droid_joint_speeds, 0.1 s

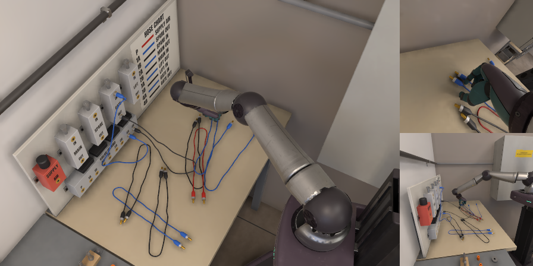R joints 45 87 22 35 121 -83 -32, 476 -493 17, 6 -20 -98, -96 -27 0, 12, tips 15 28 125, 15 66 125, 6 43 74, -10 40 66, -22 39 59. Torso joints 791. Base. Camera 245 507 1280, 16 -57 -80, -96 -27 0

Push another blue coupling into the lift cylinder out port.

[0.01, 0.11, 0.00, -0.24, -0.01, -0.04, -0.14, 0.88, 0.000, 0.000, 0.000, 0.000, 0.000, 0.000, 0.000, 0.000, 0.000, 0.000, 0.000, 0.000, 0.000, 0.000, 0.000, 0.000, 0.000, 0.000, 0.00]
